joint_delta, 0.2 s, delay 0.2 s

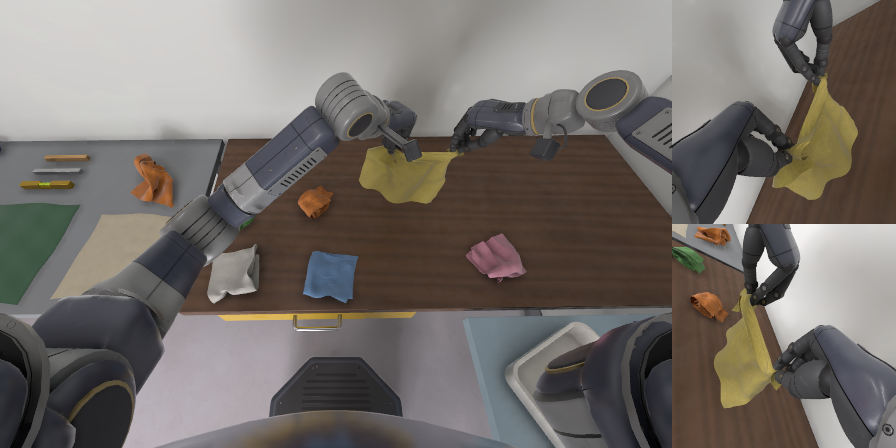R joints 69 92 -94 86 125 -44 -50, 558 -272 1058, 22 12 -97, 62 75 23, 0, tips 15 48 123, 23 59 127, 5 45 122, -13 47 122, -28 49 109. L joints -1 60 -51 82 33 -70 14, 557 -128 1059, 22 -11 -97, -68 70 -23, 0, tips 11 -43 124, 22 -49 125, 9 -54 127, -13 -47 122, -28 -49 109. Torso joints 622. Base. Head 0 57. Camera 104 -2 1470, 54 0 -84, 0 -100 0

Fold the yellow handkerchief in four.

R477502482493456534496500t505533479i496474488m500495497r500500500l500500500 L484510483463466515493500t509462477i496523489m496516492r500499500l500500500 B500500500
